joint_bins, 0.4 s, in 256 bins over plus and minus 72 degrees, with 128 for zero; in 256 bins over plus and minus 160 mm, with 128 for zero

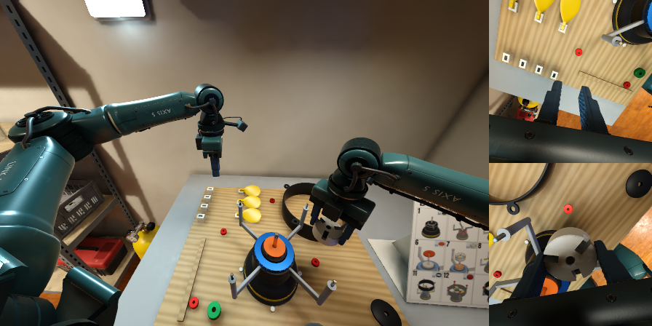R joints 87 28 -83 104 -91 97 103, 425 -73 221, 0 0 -100, -46 -89 0, 63. L joints 103 52 -91 98 -81 99 -18, 470 261 291, -1 0 -100, -90 -44 0, 24. Torso joints 432. Base. Camera 113 31 581, 79 30 -54, 35 -94 0

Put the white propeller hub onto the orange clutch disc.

135 101 129 122 134 130 144 122 128 128 128 128 128 128 128 56 128 128 128 128
